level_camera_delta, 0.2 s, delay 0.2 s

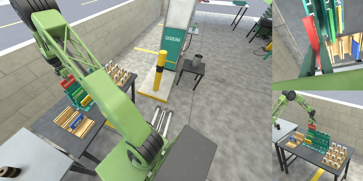R -617 677 712, 0 100 0, 90 0 -43, 12. Base. Camera 966, 0 75 66, 100 0 0

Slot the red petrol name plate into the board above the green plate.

R501510500500500500495 B500500500
